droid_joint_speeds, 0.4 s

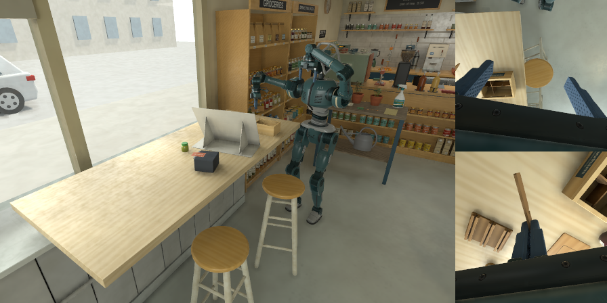R joints 113 46 -104 89 106 -93 71, 499 -256 1161, 0 0 -100, 50 87 1, 2. L joints 131 19 -71 92 -45 115 -90, 285 44 1393, 0 0 -100, 0 100 0, 110. Torso joints 484. Base. Camera 1977 1142 1739, -58 -69 -43, -76 65 -1

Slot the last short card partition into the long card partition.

[-0.10, -0.76, 0.07, -0.52, 0.11, 0.05, -0.80, 1.00, 0.00, 0.00, 0.00, 0.00, 0.00, 0.00, 0.00, 0.00, 0.000, 0.000, 0.000, 0.000]
